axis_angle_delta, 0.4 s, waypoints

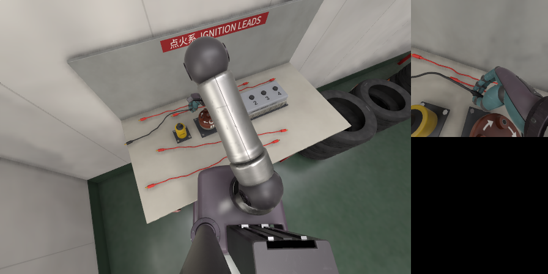R 543 224 93, -10 34 -94, 95 31 1, 11, tips 15 29 124, 24 55 126, 6 55 124, -10 43 56, -22 42 51. Base. Camera 4 154 837, 43 -1 -90, -2 -100 0

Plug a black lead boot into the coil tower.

position: -4.7 3.1 4.4; rotation: 0.91 0.20 -0.35 29.7; gripper: 0.0; thumb: 0.2 1.3 -0.4; index: -0.2 -0.8 -0.3; middle: 0.0 -0.5 -0.2; ring: 0.0 0.0 0.0; little: 0.0 0.0 0.0
